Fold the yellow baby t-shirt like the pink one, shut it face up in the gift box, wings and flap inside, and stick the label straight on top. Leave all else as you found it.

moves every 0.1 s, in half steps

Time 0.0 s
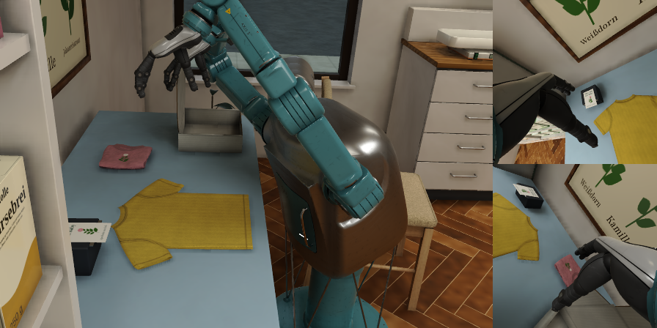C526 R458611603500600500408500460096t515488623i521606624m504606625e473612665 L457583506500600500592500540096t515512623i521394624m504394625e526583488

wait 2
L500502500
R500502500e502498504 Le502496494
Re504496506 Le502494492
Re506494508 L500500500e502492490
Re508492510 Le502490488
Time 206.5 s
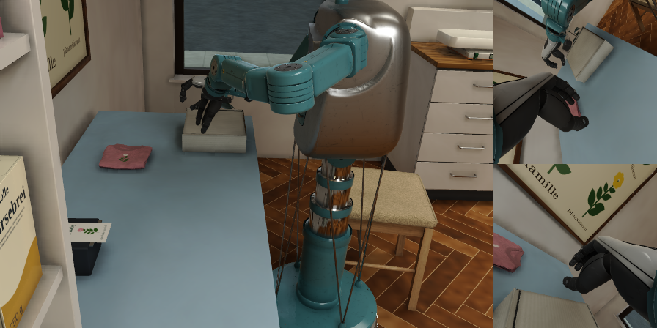C526 R453638642447582521424443530028t515527624i521569625m504569625e536637683 L471631574470595492519498402039t515480624i521426625m504426625e522575491

R500500500
R500500500 B500502501
B501509505
B502518511
B503528517
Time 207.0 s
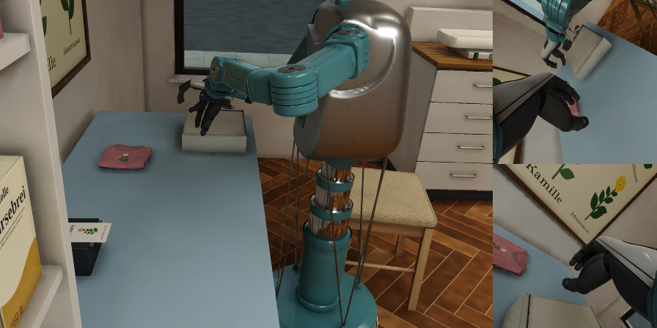C526 R451638635446582520423443528030t515525624i521570626m504570625e534637679 L471631567470595491521498402039t515480624i521426625m504426625e524575487

B504536522
B505544526
B506551530
B506557534
B506562537
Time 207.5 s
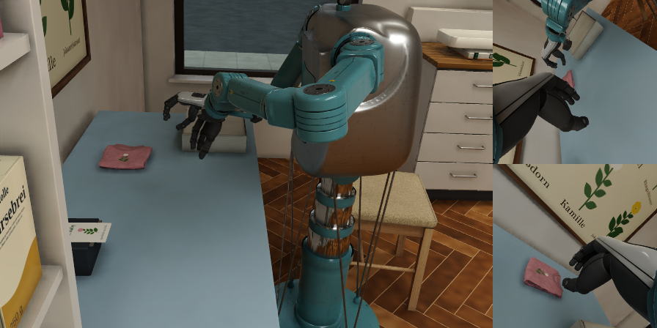C526 R446638593444582514420443519030t515525624i521570626m504570625e524637649 L473631527471595488532498405039t515480624i521426625m504426625e534575457

B506565539
B506567540
B507568541
B507567540
B506565539
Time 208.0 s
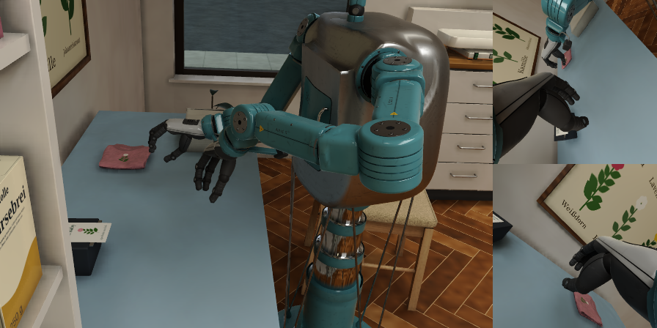C526 R447638536443582505418443507030t515525624i521570626m504570625e515637603 L484631475473595484546498411039t515480624i521426625m504426625e554575415

B506562537
B506557534
B505551531
B504545527
B504537523
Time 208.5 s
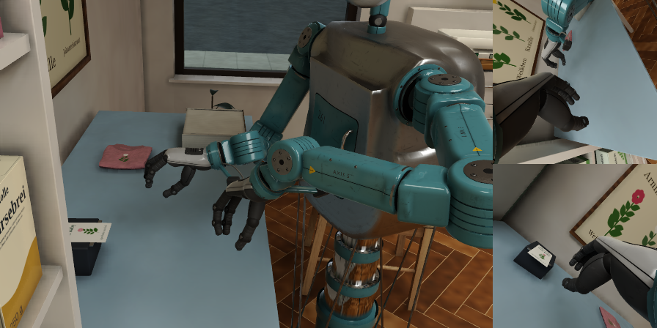C526 R454638492443582498418443497030t515525624i521570626m504570625e513637565 L498631436475595481556498417039t515480624i521426625m504426625e576575383

B504528517
B503519512
B501510506
hold
hold
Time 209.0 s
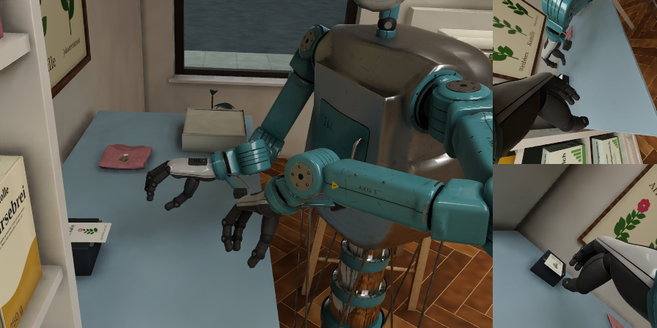C526 R456638481443582496418443495030t515525624i521570626m504570625e514637553 L502631427476595480559498419039t515480624i521426625m504426625e584575374

hold
hold
hold
hold
hold
R496506498500500502500
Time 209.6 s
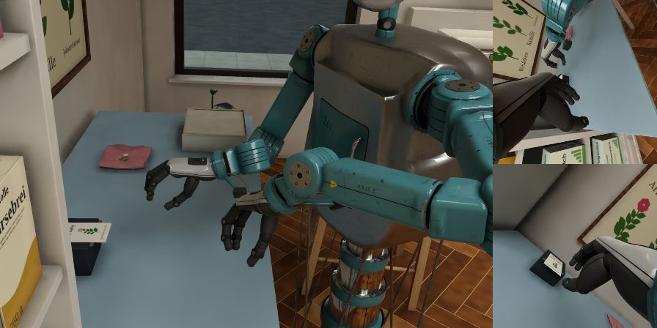C526 R456638481443582496418443495030t515525624i521570626m504570625e514637553 L502631427476595480559498419039t515480624i521426625m504426625e583575374

R490510498500500506500
R486514498500500508500
R484516498500500510500
R482518496498500512500
R482520496498498512500
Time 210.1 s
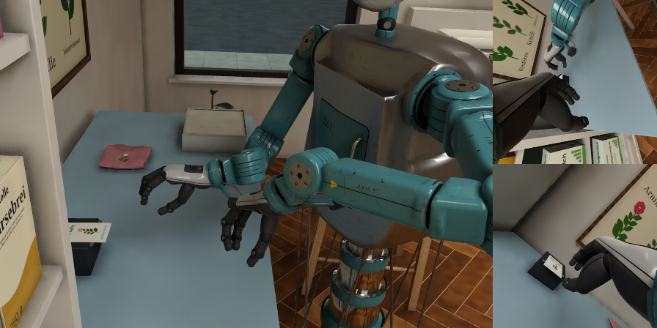C526 R452642480437577496423437495030t515525624i521570626m504570625e514637554 L502631427476595480559498419039t515480624i521426625m504426625e583575374

R480522496500498512500
R478522495500500514500
R478522493498500514500
R478522493498500514500
R478524493498500514500
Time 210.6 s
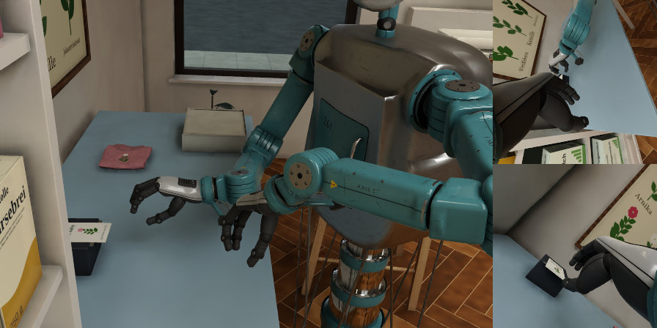C526 R446647479428569495431428495030t515525624i521570626m504570625e513637555 L502631427476595480559498419039t515480624i521426625m504426625e583575374

R476524495500500514500
R478524495500500514500
R478522495498500512500
R480520494498500512500
R480520494500498512500
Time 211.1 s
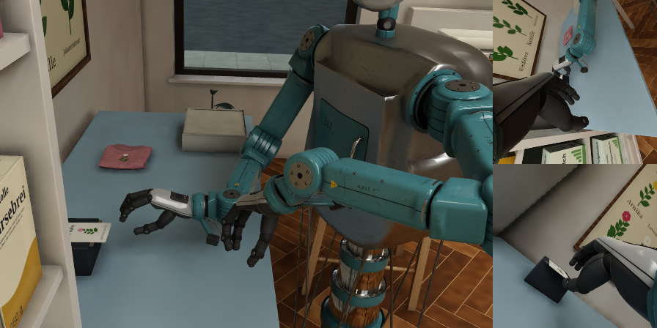C526 R440653478420560494441420496030t515525624i521570626m504570625e512636552 L502631427476595480559498419039t515480624i521426625m504426625e583575374

R482520496500498512500
R482518498500500510500
R486514498500500508500
R488510496498500506500
R494508498498500504500
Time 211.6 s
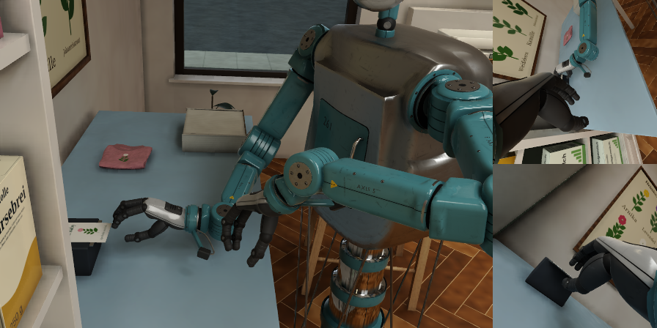C526 R436657477415552494448415496030t515525624i521570626m504570625e511635548 L502631427476595480559498419039t515480624i521426625m504426625e583575374

hold
hold
hold
R494500500
R486502500
